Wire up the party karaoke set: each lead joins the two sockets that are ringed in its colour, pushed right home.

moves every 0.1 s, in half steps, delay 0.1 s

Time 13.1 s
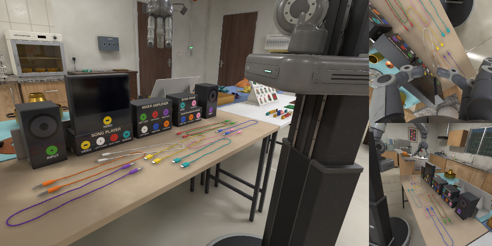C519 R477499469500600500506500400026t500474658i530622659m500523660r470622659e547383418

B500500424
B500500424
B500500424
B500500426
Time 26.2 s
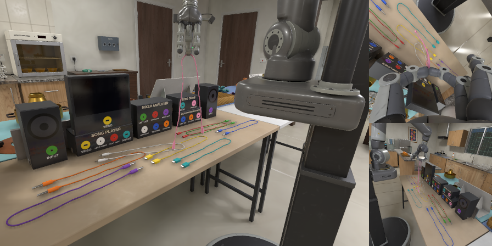C519 R503504471500598481498481402000t500486658i530595677m500504661r470599675e568397420

hold
hold
hold
hold
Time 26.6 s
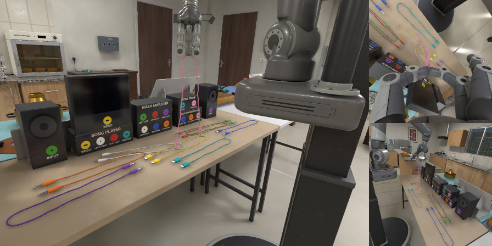C519 R503504471500598481498481402000t500486658i530595676m500504661r470599675e568397420

hold
hold
hold
hold
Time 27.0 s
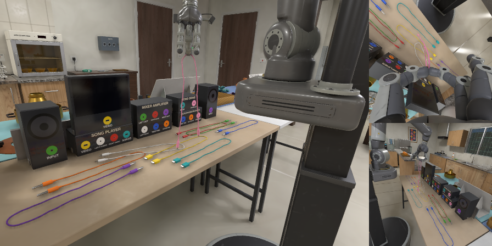C519 R503504471500598481498481402000t500486658i530595677m500504661r470599675e568397420

hold
hold
hold
hold
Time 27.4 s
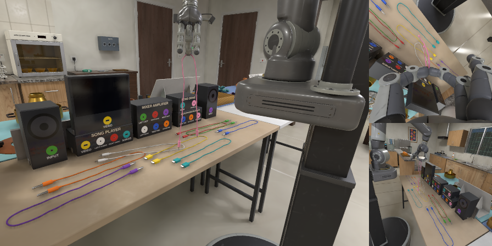C519 R503504471500598481498481402000t500486658i530595677m500504661r470599675e568397420

hold
hold
hold
hold
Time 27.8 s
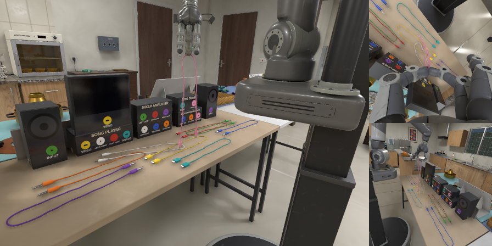C519 R503504471500598481498481402000t500486658i530595677m500504661r470599675e568397420

hold
hold
hold
hold
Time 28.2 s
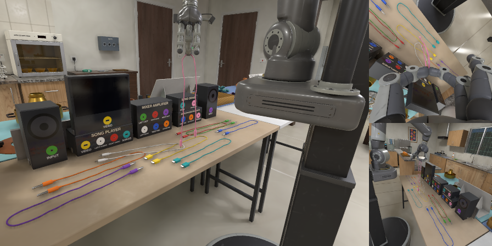C519 R503504471500598481498481402000t500486658i530595677m500504661r470599675e568397420

hold
hold
hold
hold
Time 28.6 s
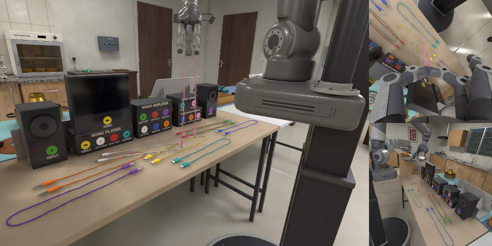C519 R503504471500598481498481402000t500486658i530595676m500504661r470599675e568397420

hold
hold
hold
hold
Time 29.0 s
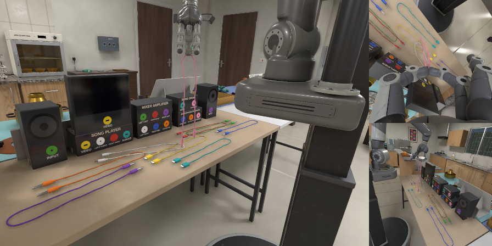C519 R503504471500598481498481402000t500486658i530595677m500504661r470599675e568397420

hold
hold
hold
hold
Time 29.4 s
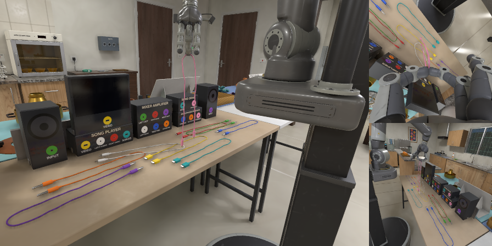C519 R503504471500598481498481402000t500486658i530595677m500504661r470599675e568397420

hold
hold
hold
hold
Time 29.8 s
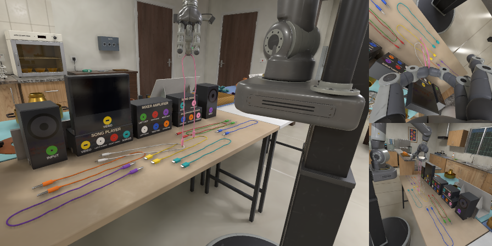C519 R503504471500598481498481402000t500486658i530595676m500504661r470599675e568397420

R525498515500506500500
R548494529500514500500
R562492536500520500500
R569494542500522500500
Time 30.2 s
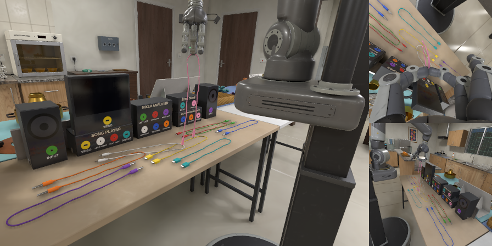C519 R510503475498598481491481402000t500486658i530595676m500504661r470599675e569397419

R571494542500522498500t500519487i500498501m500470475r500499500
R571494542500522498500t500516490i500495502m500475480r500496502
R573494544502520500500t500513493m500479485r500496502
R573492544502520500500t500510494m500482488
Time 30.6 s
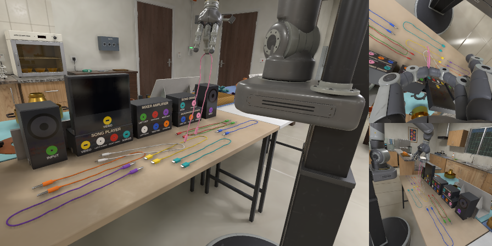C519 R526502484495598481474481405000t500485658i530592678m500504661r470597676e572396417

R571492544500522498500i500500499r500499500
R571494544500522498500i500502499r500501499
R571494544500522498500i500503499r500501499
R571494542500522498500i500503499r500499500
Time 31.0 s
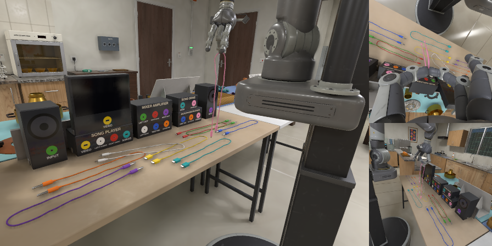C519 R542500494492598483459481411000t500485658i530592677m500504661r470596676e574396418

R569496544502522500500t500511493
R567500548502522500500
R565502550500524498500
R563506552500526498500
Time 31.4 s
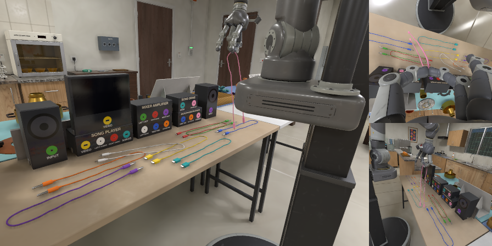C519 R557500505489598485444481420000t500485658i530594677m500504661r470594677e575397422

R563506554502526500500
R563506552502524500500t500512493i500501500m500481486
R563506552500524498500t500511493m500482487
R561506553500526498500t500512493m500481486
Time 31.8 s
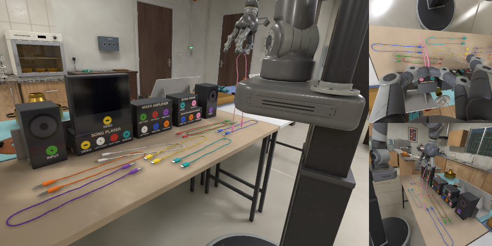C519 R569501515486598487431481430000t500485658i530594677m500504661r470594677e576398432

R563508552502526500500t500511493m500482487
R563508552502526500500t500513492m500479484
R563508552502526500500t500515490m500476481
R557516549502526500500t500517489m500473478e522518543
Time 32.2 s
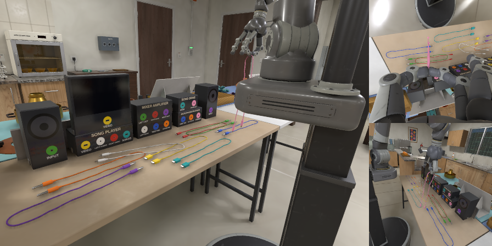C519 R585503529484598490417481448000t500485658i530595677m500504661r470594677e579401443

R536540530502524500500t500519487m500471475
R513564509502524498500t500521485m500468471
R493574490500522498500t500522485m500467470
R479576479500518500500
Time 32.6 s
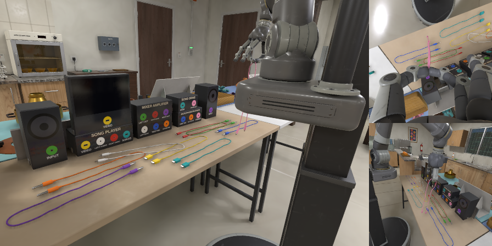C519 R592513534483598493408481465000t500486658i530595677m500504661r470594677e582405451

R470572472502516500500
R464566466502514500500
R458562464502514500500
R458562464502514500500
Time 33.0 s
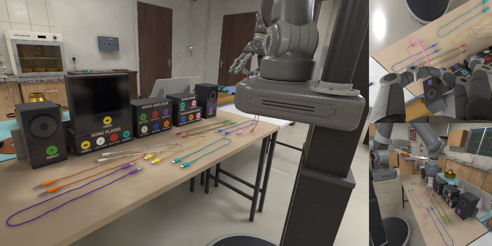C519 R585529528482598495405481476000t500486658i530595677m500504661r470594677e581405452

R460562464500514500500
R462562464500514500500
R460562464500514500500
R460562464500514500500
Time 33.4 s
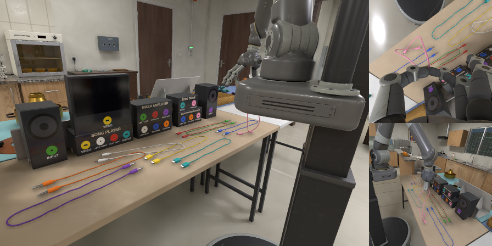C519 R576543520481598497403481487000t500486658i530595677m500504661r470594677e578405452

R460562464500514500500
R460562464502514500500
R460560462502512500500
R458560460500508500500
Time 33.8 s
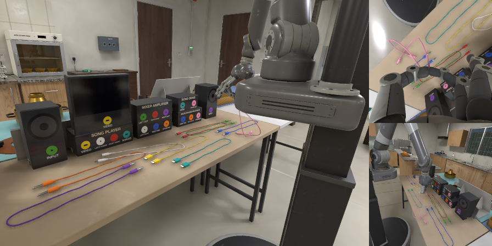C519 R567558512482598500402482498000t500486658i530595677m500504661r470594677e576407456

R458558460
R458556462
R456556460
R456558458
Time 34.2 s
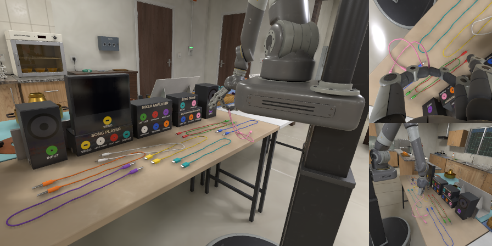C519 R557571503482598500402482501000t500486658i530595677m500504661r470594677e574411463

R456556460
R456556460
R456556458
R460552462
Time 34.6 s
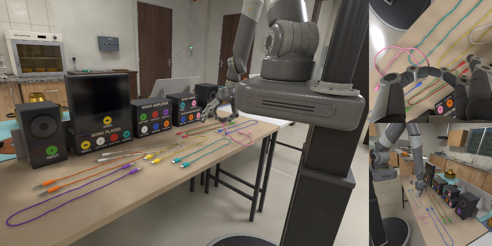C519 R547584494482598500402482501000t500486658i530595677m500504661r470594677e573419473

R475530477
R492508492
Rt500520486i500499500m500468472
Rt500517488i500497501m500472477r500496501
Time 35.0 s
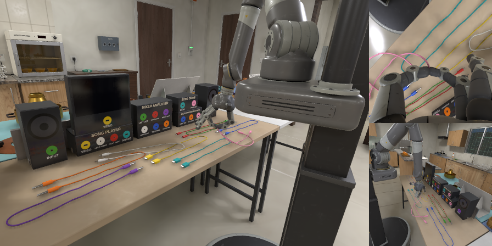C519 R543590490482598500402482501000t500486658i530595677m500504661r470594677e575425480

Rt500514491i500495502m500476482r500494502
Rt500511493i500495502m500481486
R491514490t500510493i500498500m500482487r500500501
R472538474i500502499r500503499
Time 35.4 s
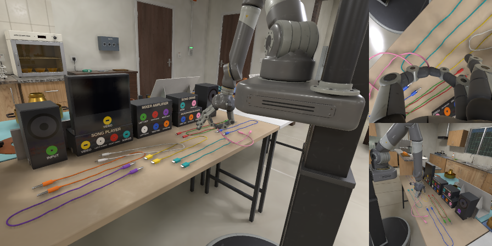C519 R543590490482598500402482500000t500486658i530590679m500504662r470589678e575425480

R456552462500498496500i500504498r500504499
R452554459501496490500t500512493m500480486r500503498e446556541
R449552457503494488500t500514491i500503499m500477483e422554531
R449552457501492486500t500516489m500474479e399550518
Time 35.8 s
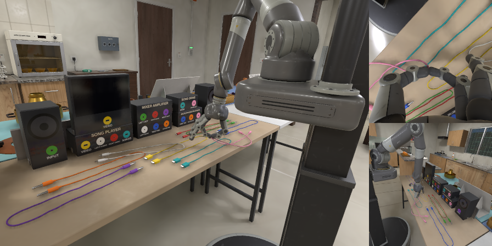C519 R533601482486599500401486498000t500485658i530593677m500504662r470593677e569436489

R456546464501494488500t500518487m500472476r500501499e398542506
R466534472501496490500t500520486m500469473r500501500e420532497
R479520481502496494500t500522484m500467470e450520495
R491516490
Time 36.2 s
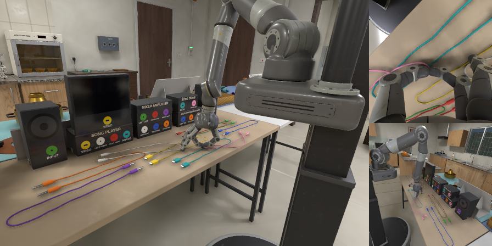C519 R525609475493600501400493494000t500486658i530598675m500504661r470595676e551444491

hold
hold
hold
hold
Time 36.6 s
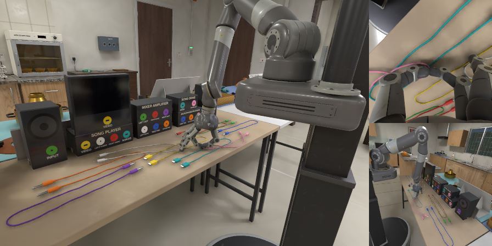C519 R524609475491600501401491494000t500486658i530598675m500504661r470594676e553446492

R500512494t500518487i500499500m500471474r500503499
Rt500504494i500506497m500492489r500506497
Rt500486500i500520488m500519497r500518490
Rt500479500i500523485m500529499r500526483
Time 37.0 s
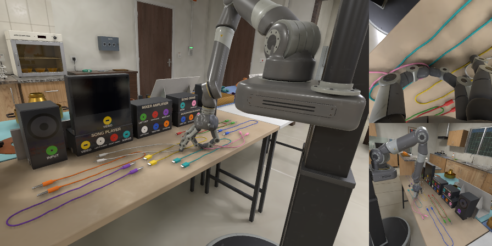C519 R524610474491600501401491494000t500485657i530602672m500505660r470598675e553446493

Rt500476503i500520485m500530502r500524483
R504502500500500494500t500477504i500510491m500516502
Rt500480504i500504497r500506495
Rt500484503
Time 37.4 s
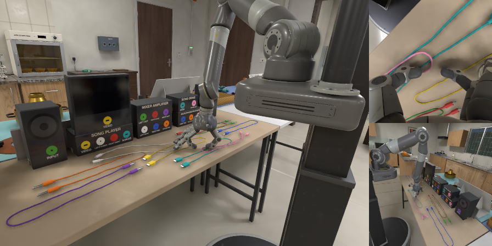C519 R524610474495600501400495494044t500467655i530624657m500534660r470624657e547446490

Rt500487503
Rt500490504m500499500
R504500502t500493505
R502494502t500496505
